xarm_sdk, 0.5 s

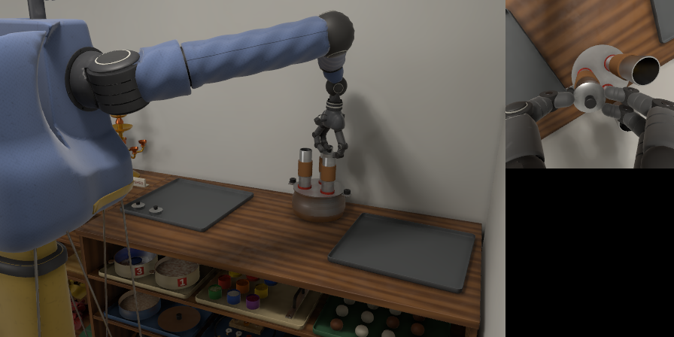R 884 -508 271, 6 7 -100, 56 83 9, 44, tips 0 -36 160, 15 31 160, -15 31 160. Base. Camera -838 -1066 823, 84 43 -32, 46 -89 -1
arm.set_servo_cartesian([884.1, -508.4, 270.8, 174.6, 0.3, 146.1])
arm.set_gripper_position(248)
arm.move_thumb(0.0, -35.8, 159.6)
arm.move_index(15.2, 31.4, 160.0)
arm.move_middle(-15.2, 30.8, 160.0)
base.move(0.0, 0.0, 0.0)

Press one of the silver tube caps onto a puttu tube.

arm.set_servo_cartesian([883.5, -508.2, 285.8, 174.6, 0.3, 146.1])
arm.set_gripper_position(311)
arm.move_thumb(0.0, -42.3, 167.9)
arm.move_index(15.2, 38.4, 165.3)
arm.move_middle(-15.2, 37.7, 164.2)
base.move(0.1, 0.0, 0.0)
